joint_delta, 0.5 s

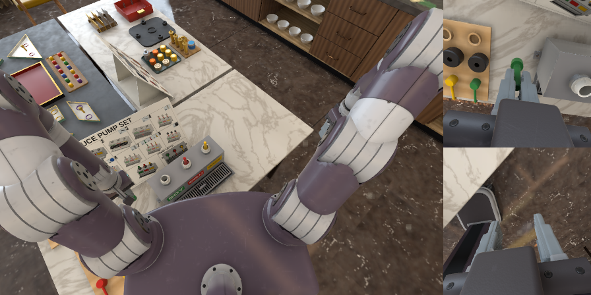R joints 45 38 -8 118 0 32 -45, 331 -456 1069, -1 0 -100, 1 -100 0, 48. L joints 30 22 36 129 4 -7 -2, 245 298 969, -1 1 -100, 53 -84 -1, 11. Torso joints 838. Base. Camera 6 -10 1695, 46 -7 -89, -15 -99 0

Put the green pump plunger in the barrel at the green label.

R500493513492501502499500 L245513344575492568762497 B500500500
